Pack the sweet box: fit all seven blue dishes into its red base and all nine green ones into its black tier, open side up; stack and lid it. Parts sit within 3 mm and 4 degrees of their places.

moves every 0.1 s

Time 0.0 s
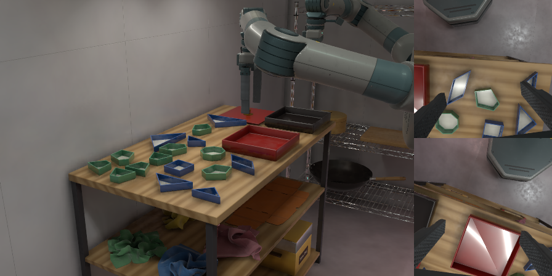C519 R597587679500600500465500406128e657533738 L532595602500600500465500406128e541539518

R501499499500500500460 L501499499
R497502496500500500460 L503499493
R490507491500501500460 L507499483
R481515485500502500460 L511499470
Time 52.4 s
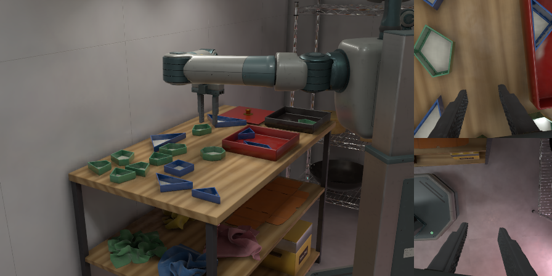C519 R698605722500600500569500572052e779539696 L498639704500600500584500445054e475567621

L434502491
L434502491
L435502491
L438501492
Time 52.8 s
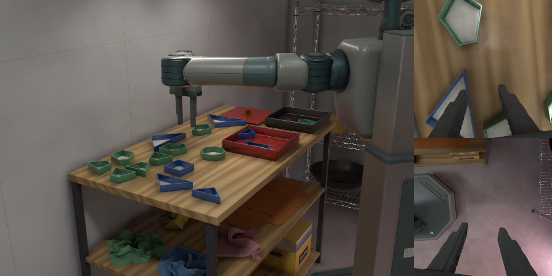C519 R698605722500600500569500572052e779539696 L474640701501600500584499445054e474568616

L443501493500501501500
L450501493
L458501494
L467500496
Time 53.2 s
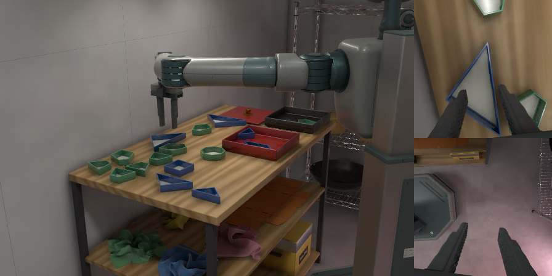C519 R698605722500600500569500572052e779539696 L457641699501600500583499445054e474568616

L477499497
hold
L495499499
hold
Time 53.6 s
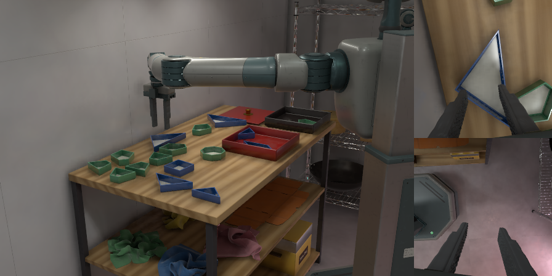C519 R698605722500600500569500572052e779539696 L450641699500600500583500445054e474569617

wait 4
L502498499
L502498500
hold
hold
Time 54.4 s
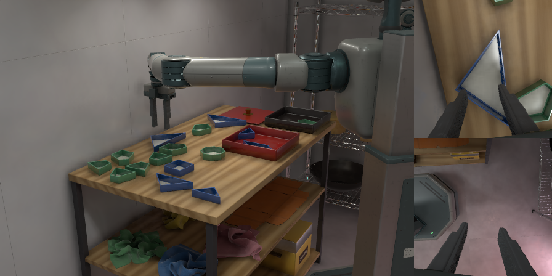C519 R698605722500600500569500572052e779539696 L450641699500600500583500445054e474569617

hold
hold
L501512498
L502525498500499500500e500504502
L502534498e501507504
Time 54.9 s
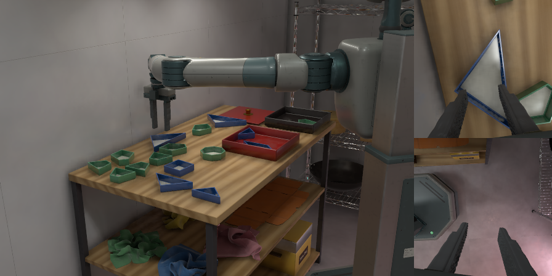C519 R698605722500600500569500572052e779539696 L450645699500600500583500445054e474569617

L501534499e500506507
L501527499
L501520499
L501511499
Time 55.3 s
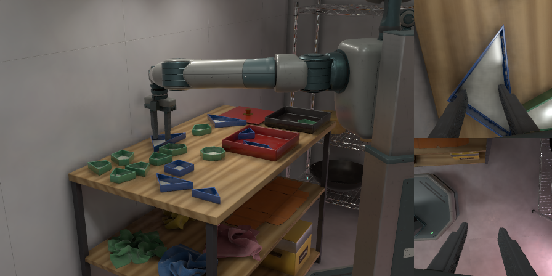C519 R698605722500600500569500572052e779540696 L450655699500600500584500445054e474571619

L501507499500500500522
hold
L501502499
L501500499
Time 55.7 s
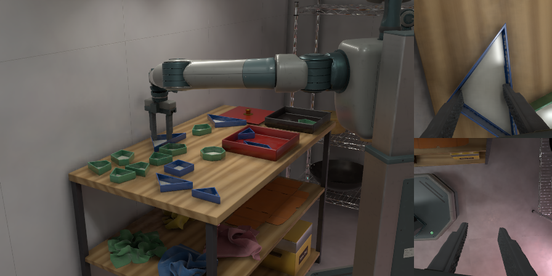C519 R698605722500600500569500572052e779540696 L450657699500600500584500445068e475572619

L501497499
L501488499
L501476499
L506460500501499500500
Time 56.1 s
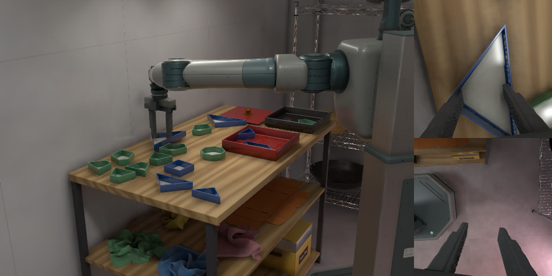C519 R698605723500600500569500572052e779540696 L450653699500600500584500445068e474571618

L513452499500496500500
L528456499500490500500
L541466500500484500500
L550478500500479500500
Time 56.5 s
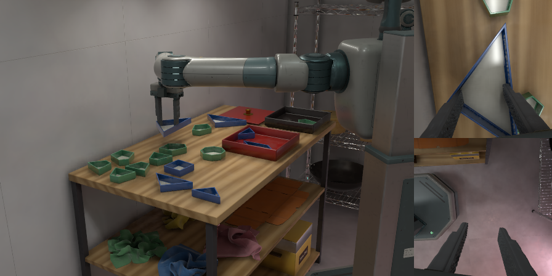C519 R698605722500600500569500572052e779540696 L459640699500600500590500456069e474568615

L553486499500477500500
L554492499500476500500
L554496499500476499500
L554498499500476499500e501497506
